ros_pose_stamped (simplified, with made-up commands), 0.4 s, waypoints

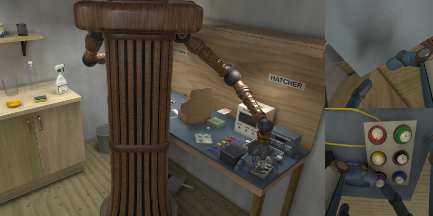R -308 -689 872, 0 0 -100, -100 4 0, 18, tips 0 -18 163, 122 0 175, 0 19 163, -119 0 176. L 729 88 1019, 0 -1 -100, -67 -74 1, 46, tips 0 32 163, 144 0 159, 0 -33 163, -146 0 157. Base. Camera -1605 -21 1858, 91 -7 -42, -6 -100 3
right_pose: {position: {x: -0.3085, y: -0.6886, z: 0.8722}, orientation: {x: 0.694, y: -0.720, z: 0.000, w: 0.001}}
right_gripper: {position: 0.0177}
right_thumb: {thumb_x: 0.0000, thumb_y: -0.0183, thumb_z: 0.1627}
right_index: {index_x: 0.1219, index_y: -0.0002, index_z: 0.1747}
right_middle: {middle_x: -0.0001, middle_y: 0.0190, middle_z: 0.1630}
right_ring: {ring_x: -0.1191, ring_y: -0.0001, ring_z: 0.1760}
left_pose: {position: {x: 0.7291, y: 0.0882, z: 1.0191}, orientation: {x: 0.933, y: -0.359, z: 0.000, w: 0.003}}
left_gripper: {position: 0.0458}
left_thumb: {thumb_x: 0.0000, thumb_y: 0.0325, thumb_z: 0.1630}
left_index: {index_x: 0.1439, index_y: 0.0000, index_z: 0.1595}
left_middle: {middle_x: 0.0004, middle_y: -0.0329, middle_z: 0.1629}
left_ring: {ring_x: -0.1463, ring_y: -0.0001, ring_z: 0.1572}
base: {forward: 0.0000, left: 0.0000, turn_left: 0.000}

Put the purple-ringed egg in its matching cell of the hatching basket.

right_pose: {position: {x: -0.3035, y: -0.6889, z: 0.8972}, orientation: {x: 0.694, y: -0.720, z: 0.000, w: 0.002}}
right_gripper: {position: 0.0027}
right_thumb: {thumb_x: 0.0000, thumb_y: -0.0137, thumb_z: 0.1594}
right_index: {index_x: 0.1179, index_y: -0.0002, index_z: 0.1760}
right_middle: {middle_x: 0.0010, middle_y: 0.0110, middle_z: 0.1583}
right_ring: {ring_x: -0.1173, ring_y: -0.0001, ring_z: 0.1766}
left_pose: {position: {x: 0.7293, y: 0.0886, z: 1.0190}, orientation: {x: 0.933, y: -0.359, z: 0.000, w: 0.004}}
left_index: {index_x: 0.1474, index_y: 0.0000, index_z: 0.1561}
left_middle: {middle_x: 0.0004, middle_y: -0.0330, middle_z: 0.1628}
left_ring: {ring_x: -0.1461, ring_y: -0.0001, ring_z: 0.1580}
base: {forward: -0.0002, left: -0.0003, turn_left: 0.000}
